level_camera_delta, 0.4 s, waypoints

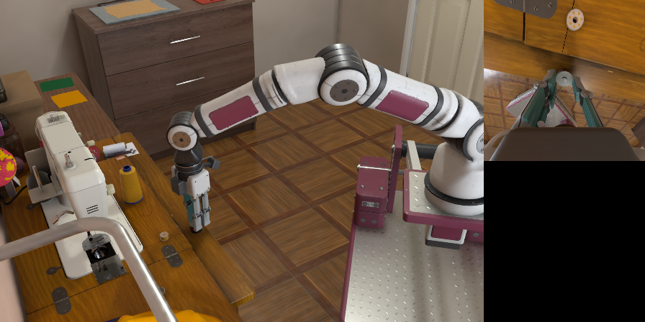R -152 758 935, 0 100 1, -69 -1 73, 28. Camera 795, -3 54 84, 100 5 0

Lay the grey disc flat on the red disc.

R500500500500499501513
